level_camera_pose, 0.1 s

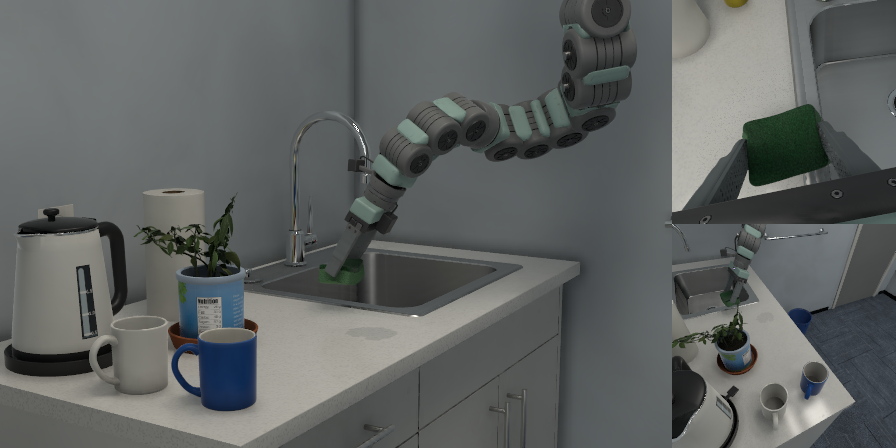R 11 363 1757, -46 86 21, 43 0 90, 75. Base. Camera 1360, 0 16 99, 100 0 0
R503591689454586521543500590075 B500500500

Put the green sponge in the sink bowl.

R505591703457586525550500586074
